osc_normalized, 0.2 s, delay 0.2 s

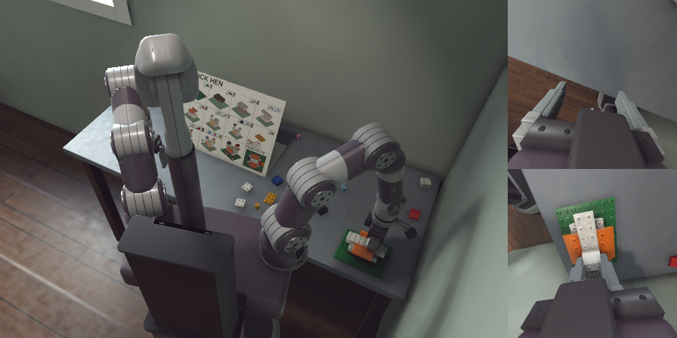R 250 -450 88, 0 0 -100, 97 -26 0, 30. L 393 359 100, 0 0 -100, 0 -100 0, 94. Base. Camera -538 -251 1252, 64 15 -75, 24 -97 0

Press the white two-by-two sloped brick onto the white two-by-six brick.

[0.003, -0.016, 0.002, 0.000, 0.000, 0.000, 1.00, 0.000, 0.000, 0.000, 0.000, 0.000, 0.000, -1.00, 0.000, 0.000, 0.000]
